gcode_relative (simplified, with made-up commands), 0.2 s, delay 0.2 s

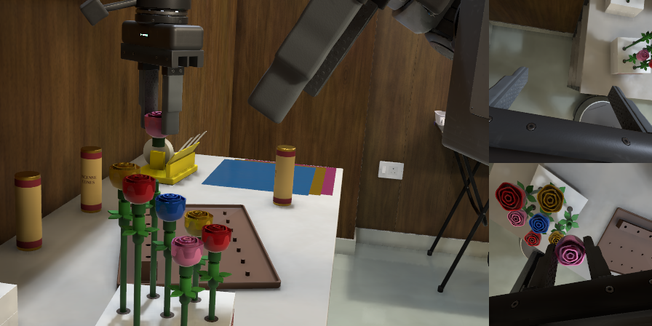R 564 -98 307, 0 0 -100, 51 -86 0, 35. L 509 313 408, 45 -22 -87, -45 -89 0, 110. Base. Camera 617 683 451, -20 -95 -24, -98 19 6

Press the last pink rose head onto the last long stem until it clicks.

T1 G91 G1 X-0.7 Y0.1 Z-0.9 A0.0 B0.0 C0.0 S0.5
